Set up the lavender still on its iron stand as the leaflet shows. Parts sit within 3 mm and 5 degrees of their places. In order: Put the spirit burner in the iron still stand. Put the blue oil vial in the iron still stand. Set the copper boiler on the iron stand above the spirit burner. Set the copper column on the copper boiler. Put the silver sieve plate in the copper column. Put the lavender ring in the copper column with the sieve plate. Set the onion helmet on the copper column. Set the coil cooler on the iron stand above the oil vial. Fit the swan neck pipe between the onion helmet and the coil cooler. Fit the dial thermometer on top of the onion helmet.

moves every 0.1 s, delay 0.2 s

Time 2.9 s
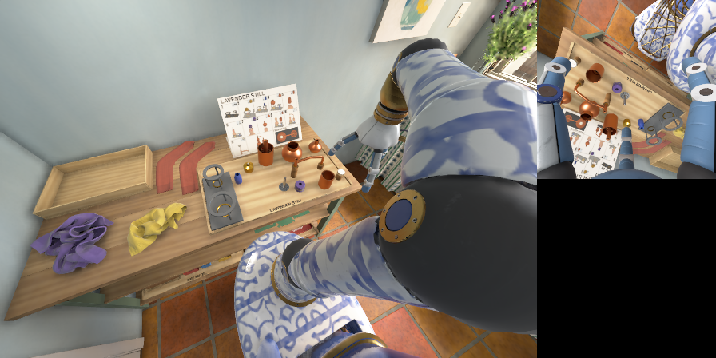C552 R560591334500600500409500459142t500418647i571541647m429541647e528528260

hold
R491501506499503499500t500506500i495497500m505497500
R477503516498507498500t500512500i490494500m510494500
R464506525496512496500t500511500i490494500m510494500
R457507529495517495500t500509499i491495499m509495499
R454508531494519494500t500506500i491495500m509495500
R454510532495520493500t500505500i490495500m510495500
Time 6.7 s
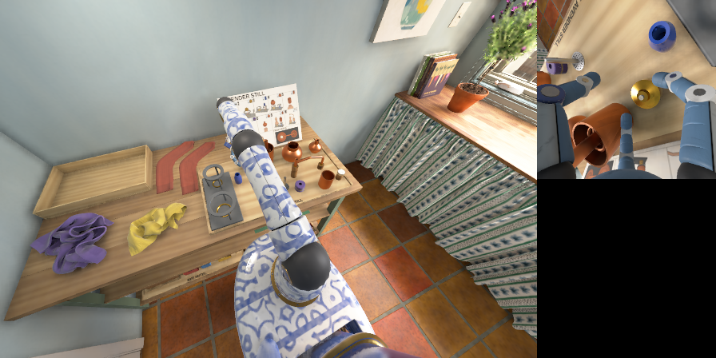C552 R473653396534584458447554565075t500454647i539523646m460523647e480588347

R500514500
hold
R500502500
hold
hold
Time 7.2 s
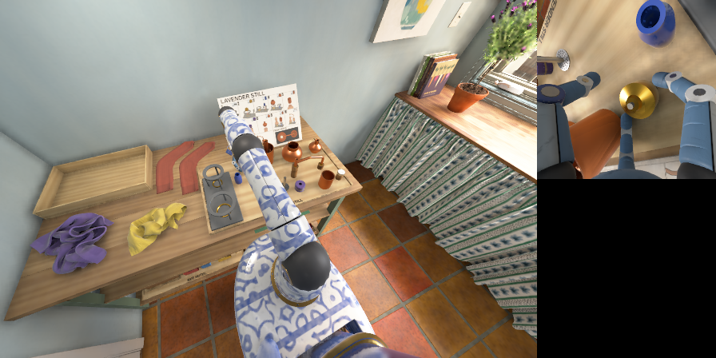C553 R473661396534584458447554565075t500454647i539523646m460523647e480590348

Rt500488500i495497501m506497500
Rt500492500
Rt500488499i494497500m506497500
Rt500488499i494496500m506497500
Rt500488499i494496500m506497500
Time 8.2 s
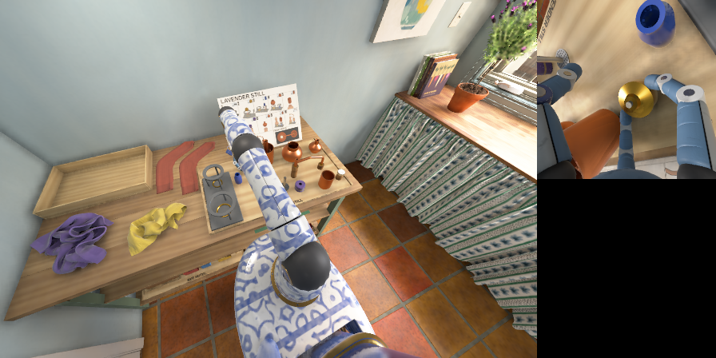C553 R473661396534584458447554565079t500429645i531517648m468517647e480590348

hold
Rt500497500
R500497500
R500484500
R500470499
R500460492500506500500
R499458484500513500500
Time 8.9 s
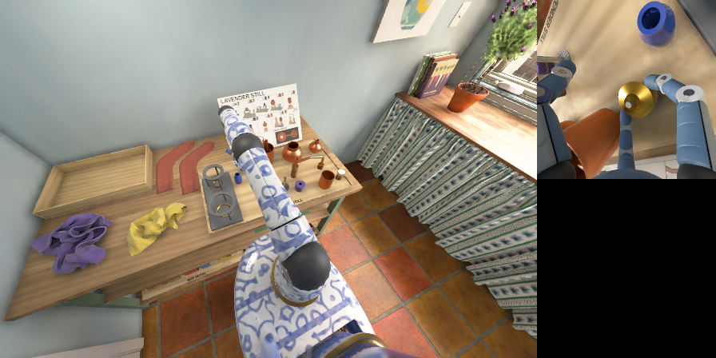C553 R473657396534584459447554566082t500424645i531517648m468517647e480587347

R499467477500522500500
R498481473499529500500
R498491472499534500500
R499496471499535501500
R499499470499535501500
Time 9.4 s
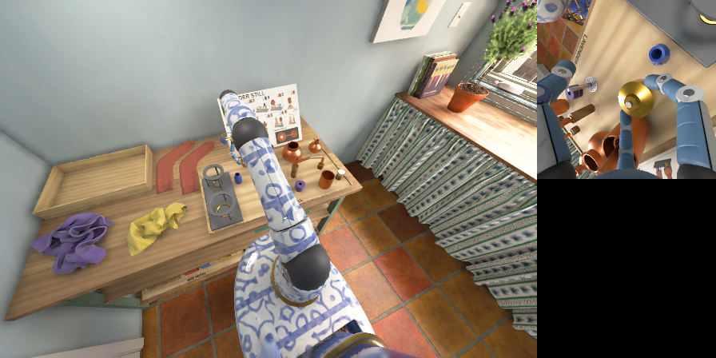C553 R472642385518585450473553580082t500424645i531517648m468517647e485568340

R499501470499535500500
R499503471499535500500
R499505470500535500500
R499506470500534500500
R499507469500534501500
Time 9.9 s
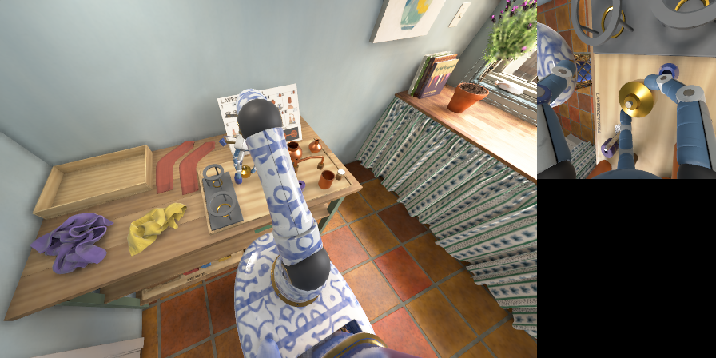C552 R470642370483584449526554580082t500424645i531517648m469517647e492551329

R499508469500534501500
R499510470499534500500
R499512469499534500500
R499514470500532500500
R500517477500521500500e502492485
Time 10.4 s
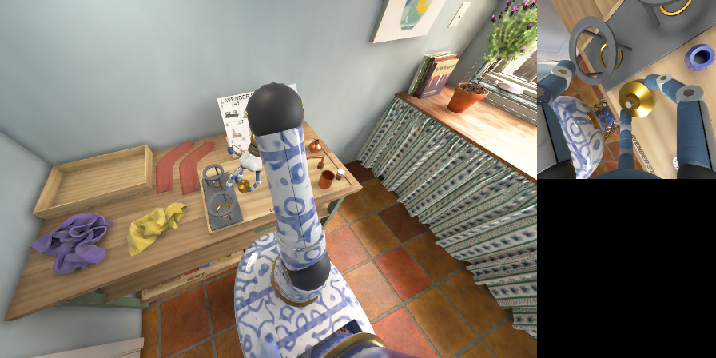C552 R468647354455584469568555549082t500424645i531517648m469517647e500538313

R500519485500509499500
R499513494
R500504498
hold
hold
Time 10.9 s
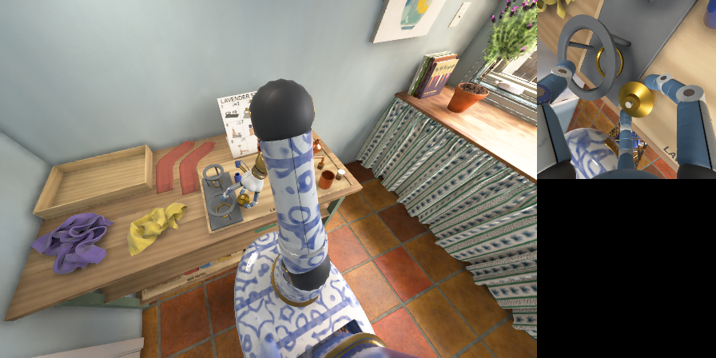C553 R467655346449584482579554530082t500424645i531517648m469517647e500536310

R494503498499500501500
R487506495
R483505493
R481501492
R480499492
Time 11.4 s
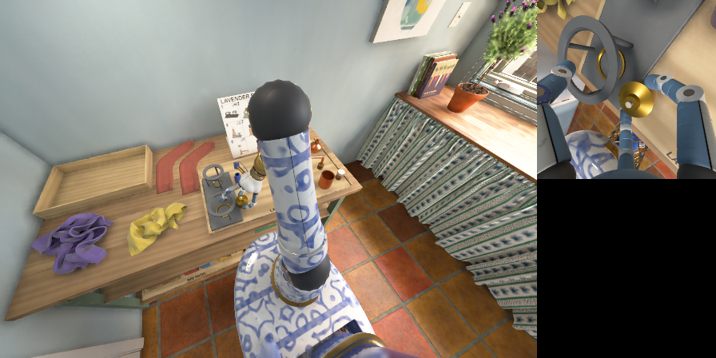C553 R463657344448584481578555529082t500424645i531517648m469517647e498537311

R479499492
R482501494
R486501495
R492501497
hold
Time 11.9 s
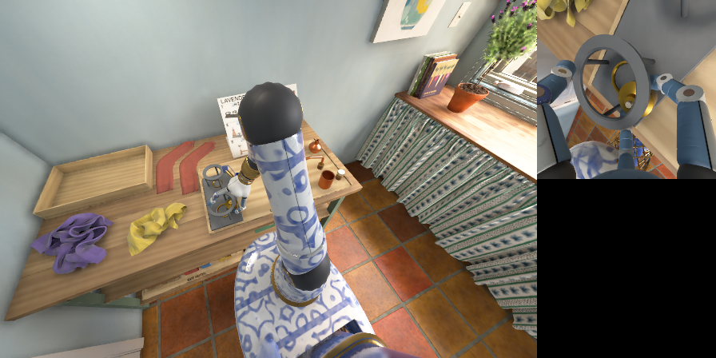C552 R454657341449584481578555529082t500424645i531517648m469517647e495537309

hold
hold
Rt500505503i506503500m497502500
Rt500497500m496503500
Rt500495499i506504500m495503500
Rt500492498i502502500m498501500
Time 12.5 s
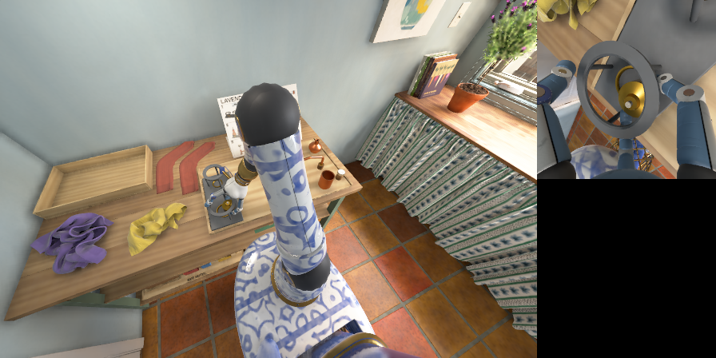C552 R452657340448584481578555529085t500426646i535518648m467518647e495537309

Rt500494498i499500499m500500499
Rt500495498i497500499m501500499
Rt500496499
hold
Rt500498500
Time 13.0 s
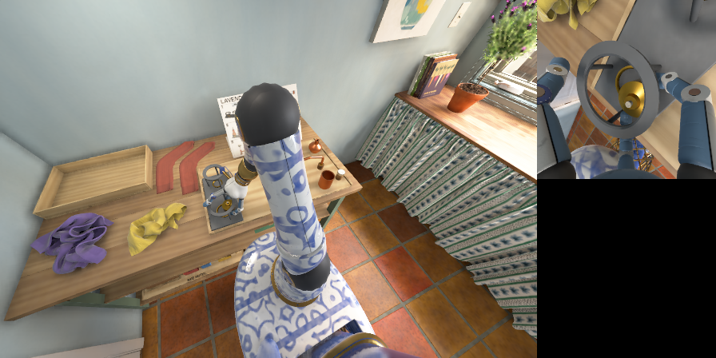C552 R452657340448584481578555529093t500416643i535520647m465519647e495537309

Rt500497499
Rt500496499
Rt500496499
R502500500t500497499
R508502503t500496498
R515504506t500496498
R518505507
R517505506500500501500t500497499
